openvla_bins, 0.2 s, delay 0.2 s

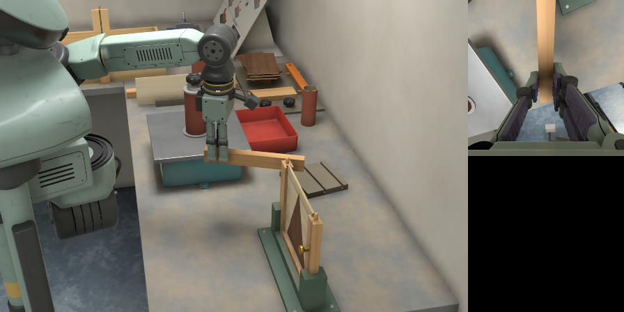R -32 -12 1376, 0 85 53, -19 52 -83, 17. Base. Camera 889, 0 -85 -52

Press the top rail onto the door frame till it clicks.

137 126 95 128 164 150 0 128 128 128
